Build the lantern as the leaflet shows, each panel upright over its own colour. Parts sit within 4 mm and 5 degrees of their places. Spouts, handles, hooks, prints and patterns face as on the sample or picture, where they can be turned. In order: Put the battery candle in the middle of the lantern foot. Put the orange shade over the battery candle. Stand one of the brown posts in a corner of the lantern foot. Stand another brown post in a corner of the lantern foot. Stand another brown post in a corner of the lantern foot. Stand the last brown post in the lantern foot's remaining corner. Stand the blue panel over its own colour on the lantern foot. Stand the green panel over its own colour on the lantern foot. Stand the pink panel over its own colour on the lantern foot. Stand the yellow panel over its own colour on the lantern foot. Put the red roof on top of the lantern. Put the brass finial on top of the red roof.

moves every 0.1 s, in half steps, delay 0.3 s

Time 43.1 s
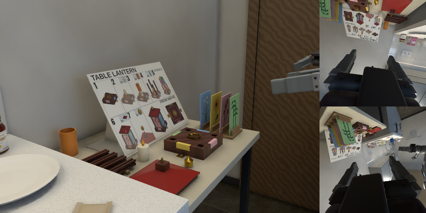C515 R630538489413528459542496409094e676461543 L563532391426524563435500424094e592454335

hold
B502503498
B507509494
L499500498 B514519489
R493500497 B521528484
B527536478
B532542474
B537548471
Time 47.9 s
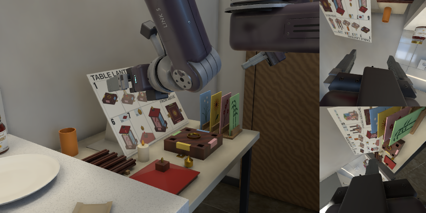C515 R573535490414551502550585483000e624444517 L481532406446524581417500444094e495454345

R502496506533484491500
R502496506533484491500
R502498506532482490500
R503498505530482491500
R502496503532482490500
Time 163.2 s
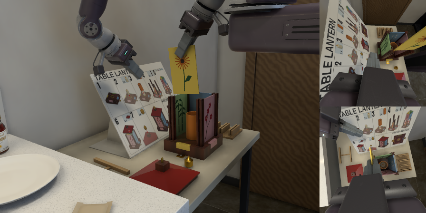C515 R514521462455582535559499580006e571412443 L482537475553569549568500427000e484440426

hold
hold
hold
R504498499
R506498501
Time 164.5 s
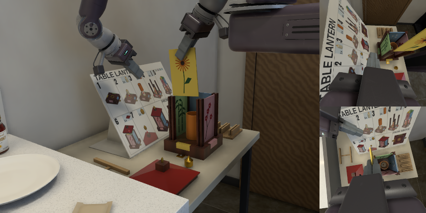C515 R514522461454582535560499580006e571413442 L482537475553569549568500427000e484440426

R500504503
R500506503
R504510499501500502500
R511518495505500507500
R516528491508498511500
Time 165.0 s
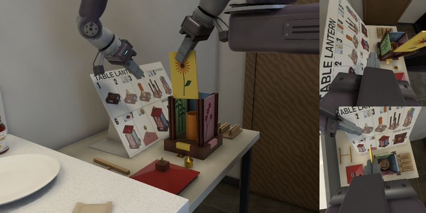C515 R514524461454582535560499580006e569415442 L482537475553569549568500427000e484440426

R514536492505498511500
R508544497
R507564503
R505582504500498500500
R507590503498496501500
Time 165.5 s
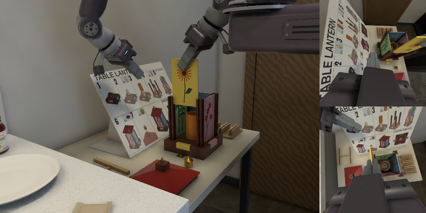C515 R515532460449577538559500580006e566423440 L482537474553569549568500427000e484440426

R507590500
R507574500498498501500
R507556500
R506534501
R504516499
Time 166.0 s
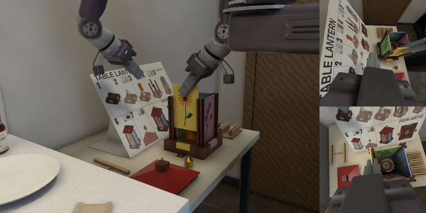C515 R516554460448577537558500581006e557443440 L482537475553569549568500427000e484440426

R504506499
hold
R503500500
hold
R503500500500500500522 L503500498500500500540
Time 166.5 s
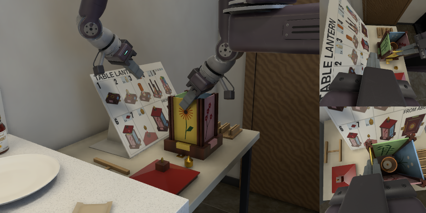C515 R516561460448577536558501582006e556448440 L482537475553569549568500427000e484440426

L505504487498498501540
R503498500 L505514469497496502540
R503488498 L508526443493496505523
R505478497 L512538420491494509500
R507462495 L515546406490494510500
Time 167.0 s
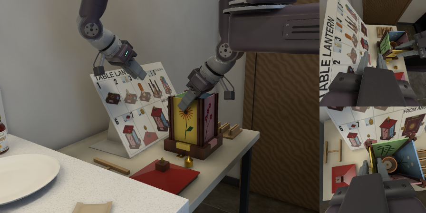C515 R516561461448577536558501582028e556449440 L483539471552570549569500428040e484440425

R509446496 L516550401488492511500
R514440500500498500500 L516550401488492511500
R522440507500496500472 L516550401488492511500
R539448524500492500500 L516550401487494509500
R559456542501488502500 L515552399487494509500
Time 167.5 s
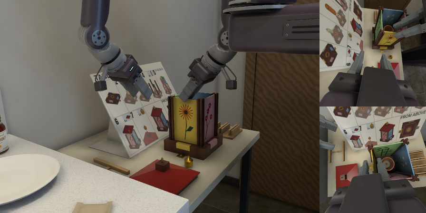C515 R518550460447577536557501582028e560438440 L485551447542578546574500432050e479440414

R574464556501486502500 L515552399488492511500
R579470560501484502500 L514550402488492511500
R581472563501482502500 L516550401487492509500
R581472563502482503500 L513544410487494509500
R580472561502482503500 L509534433491496509500
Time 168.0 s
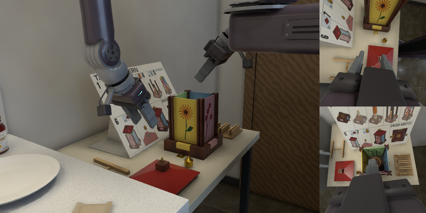C515 R533539471443577530547501588000e570427453 L488565421532585541578500438050e474448396

R581472560501484502500 L506522457495498506500
R578472558501484502500 L504510478495498503500
R572474554500484503500
R554482542501488502500
R535488529501494502500
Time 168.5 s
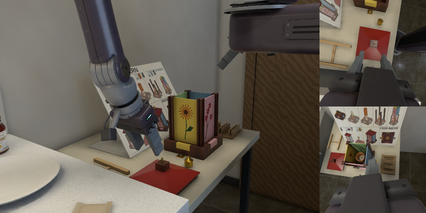C515 R554532487437575521532500595000e590420477 L490573405526589536581500441050e473453384

R516494513
hold
hold
hold
hold
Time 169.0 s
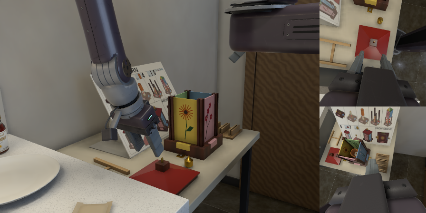C515 R563529494435574517526500597000e600418484 L490573405526590536581500441050e473453384

R503498500500498500500
L505504504
R503500500500500500500 L510512508
L516524516
L524538527
L527546532
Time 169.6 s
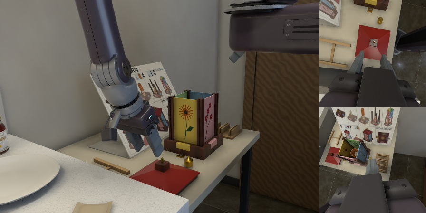C515 R563529494435574517526500597000e600418484 L491574405526590536581500441050e473455385

L526542530500498500500
L520534525
L517526520
L513516515
L510510510
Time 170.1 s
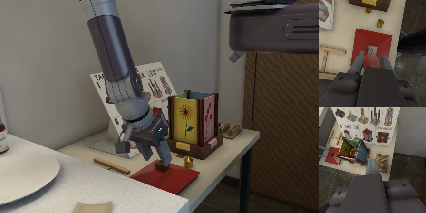C515 R563529494436575517526500597000e600418484 L496585413526590536581499442050e474466393

L508506504
hold
hold
hold
L502498499498500501468
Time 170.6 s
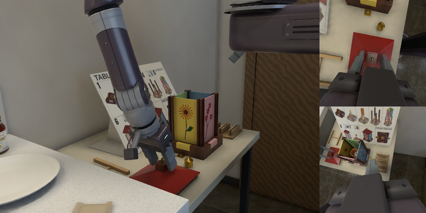C515 R563529494436575517526500597000e600418484 L499589416526590536581500442050e475470396

hold
hold
L503498500
L503494500
L503486500
L503468500
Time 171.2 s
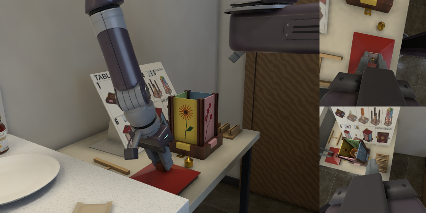C515 R563529494436575517526500597000e600418484 L499589416526590535581500442028e475469396

L503450505
L508430511
R504498499 L513416522
L518408529502500499500
L520404535
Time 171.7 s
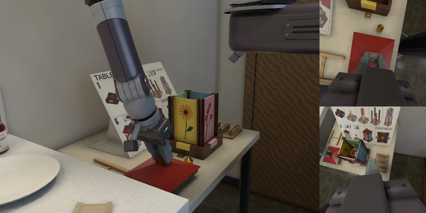C515 R563529494436575517526500597000e600418484 L499581417525590535581500442028e477459398

L520406535
L520404535
L521406537
L522410538
L528424546
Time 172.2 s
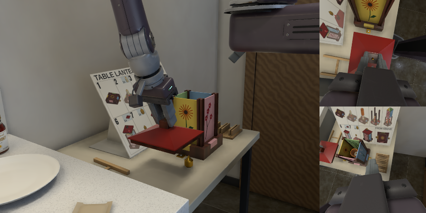C515 R563529494436575517526500597000e600418484 L503557425525590535582500442028e485434406

L533446560
L540468574
L544486584
L546496590
L547498591
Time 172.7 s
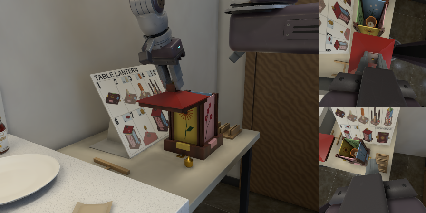C515 R563529494436575517526500597000e600418484 L510538438526590536581500442028e500417417

L547498587
L544498584
L537498570
L525498549
L514498527
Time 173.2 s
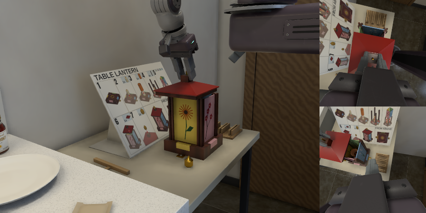C515 R563529494436575517526500597000e600418484 L522537462526590536581500442028e514418434

hold
hold
hold
hold
L500504500
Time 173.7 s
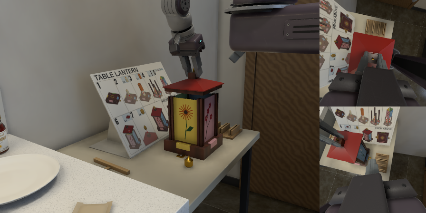C515 R563529494436574517526500597000e600418484 L527537472526589537581500442028e518418438

L500510500
L502516499500498503500
L502518499
L500518497
L502518496
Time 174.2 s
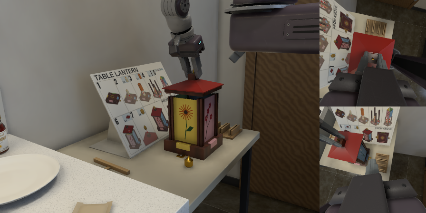C515 R563529494436574517526500597000e600418484 L527539472526589537582500442028e518420439

L502516496
L500512497
L500508497
L500508497
hold
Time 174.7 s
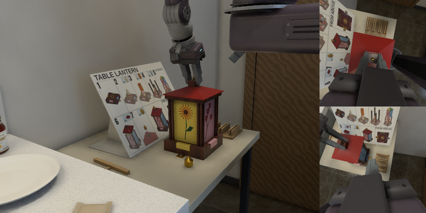C515 R563529494436574517526500597000e600418484 L527544472525590536582500443028e517425442

hold
hold
L504504499500500500500
L507502500
L506500501
hold
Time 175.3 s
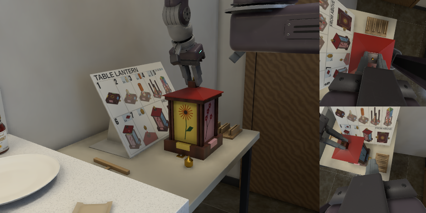C515 R563529494436574517526500597000e600418484 L527544472525590537582501443028e517425442

hold
L502500499
hold
hold
L502502499500500500523
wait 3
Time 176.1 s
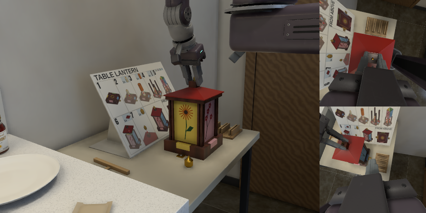C515 R563529494436574517526500597000e600418484 L527544472525590537582501443030e518425442

L499492496
L496484491
L491474484
L486460473502500499500
L481456459503500498496
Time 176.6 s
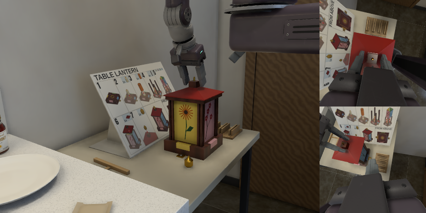C515 R563529494436574517526500597000e600418484 L527544472525590537582501443051e518424441

L477464440507500495500
L474478421507502493500
L469490404510502490500
L471502403513502491500
L475516410515502490500
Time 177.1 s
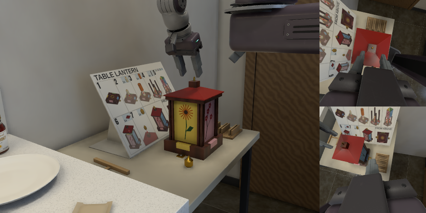C515 R563529494435574517526500597000e600418484 L522535461527588540582501443047e511416429

L483540427512502489500
L489570449512502489500
L493592466513502491500
L496602473513500491500
L497606475511500492500
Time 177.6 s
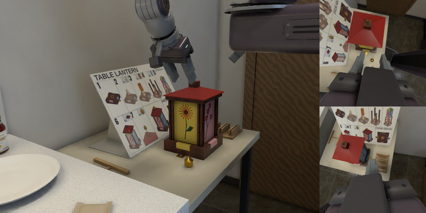C515 R563529494435574517526500597000e600418484 L515540439536580549581500441047e489429411

L497604475511500492500
L497602475511500492500
L498596477511502492500
L498582480510502493500
L498558487507500495500
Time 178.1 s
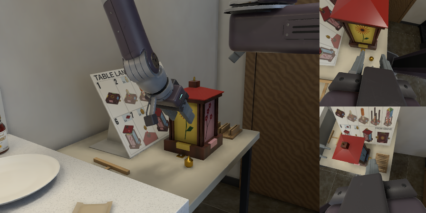C515 R563529494436575517526500597000e601418484 L513568432544569558580500440047e475465399

L500532493
hold
hold
hold
L502498499
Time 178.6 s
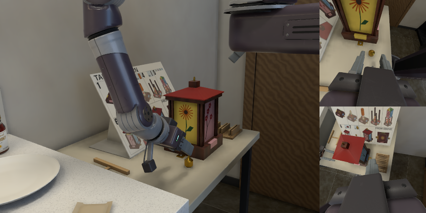C515 R563529494436575517526500597000e600418484 L512584428548562562579500439047e474481393

L504504502
L509516509
L515530518501498502500
L521540527
L525542529
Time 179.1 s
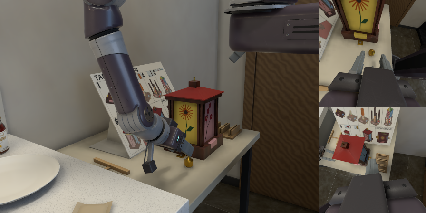C515 R563529494436575517526500597000e600418484 L513585429547563562579500439047e474483394

L523536523
L516524516
L510514510
L506508505
hold
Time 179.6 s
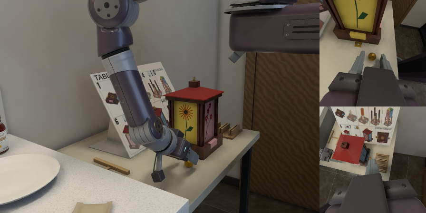C515 R563529494436575517526500597000e600418484 L518595435547563562580500440047e478493402

hold
L502498499500500500470
hold
hold
hold
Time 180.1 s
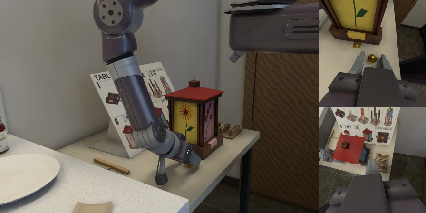C515 R563529494436575517526500597000e600418484 L518597437547563562580500440047e479494403

hold
L502490499
L500476500500498500500
L500454503500496500500
L496432505500492500500
L492414510500482500500
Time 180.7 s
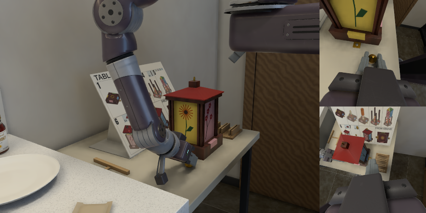C515 R563529494436575517526500597000e600418484 L518596437546563562580500440025e479492403

L486400515500474500500
L483394517502470499500
L483392517502470499500
L482390520502468499500
Re502500499 L486392525502466499500e516404516
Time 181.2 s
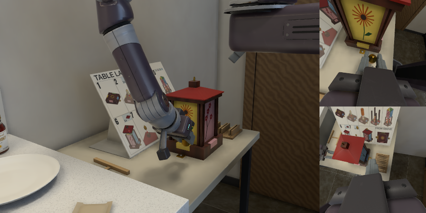C515 R563529494436575517526500597000e600418484 L516575439536564568588500453025e477470403

L493396532502468499500
L498400538501468502500
L505404548501468502500
L513412557502468499500
L522430565502468499500
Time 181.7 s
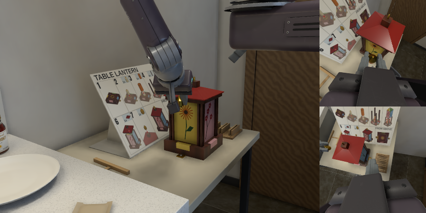C515 R563529494436575517526500597000e600418484 L512547446514564576598500481025e484443410

L532448570501466502500e637446604
L544476572500468503500e656472603
L548496569501472502500e654494590
L540506550501478502500e617506562
L526508530501486502500e577508536
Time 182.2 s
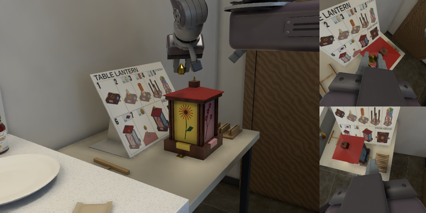C515 R563529494436575517526500597000e601418484 L517529463491564577599500512025e515426435

L512504514e539504517
Le514500502
hold
L500498497
hold
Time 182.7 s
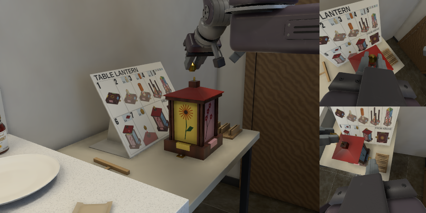C515 R563529494436574517526500597000e601418483 L525530473480563575597500525025e533427444

L504504499502498499500
L507510500
L509514499
L507516500502500499500
L504516499
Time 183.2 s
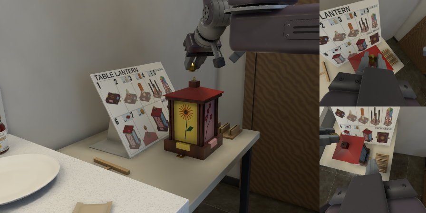C515 R563529494436574517526500597000e601418483 L525531473480563575597500526025e534429445

L502516496
L500514497
L500514497
L500516497
L500518497
